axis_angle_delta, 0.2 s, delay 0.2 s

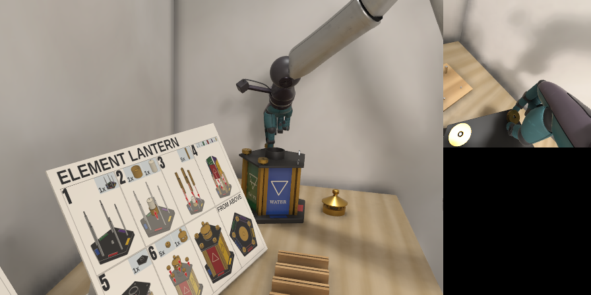R 533 -308 965, -1 0 -100, 21 -98 0, 10, tips 15 28 124, 16 63 127, 7 44 70, -10 42 62, -21 40 56. Base. Camera 432 821 1255, 20 -94 -26, -98 -21 3

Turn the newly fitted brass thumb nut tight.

position: 0.0 0.0 0.0; gripper: 1.6; thumb: -0.3 -0.5 -0.1; index: 0.3 0.4 -0.1; middle: 0.0 0.0 -0.1; ring: 0.0 0.0 0.0; little: 0.0 0.0 0.0
base: 0.0 0.0 0.0
